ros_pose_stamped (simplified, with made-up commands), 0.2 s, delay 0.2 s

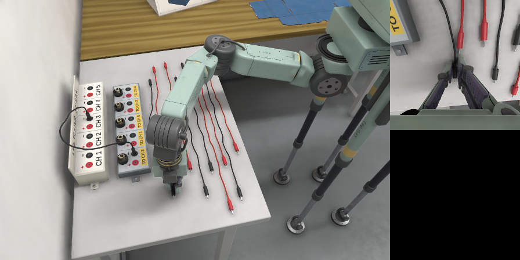R 745 271 17, 0 0 -100, -100 6 0, 10. Base. Camera 728 667 772, -7 -61 -79, -99 12 0
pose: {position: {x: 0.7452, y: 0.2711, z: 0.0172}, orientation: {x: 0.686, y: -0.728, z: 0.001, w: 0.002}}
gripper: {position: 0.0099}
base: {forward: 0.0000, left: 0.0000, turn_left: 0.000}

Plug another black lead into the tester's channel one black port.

pose: {position: {x: 0.7464, y: 0.2714, z: 0.0336}, orientation: {x: 0.698, y: -0.716, z: 0.006, w: 0.009}}
gripper: {position: 0.0074}
base: {forward: -0.0001, left: 0.0000, turn_left: 0.000}
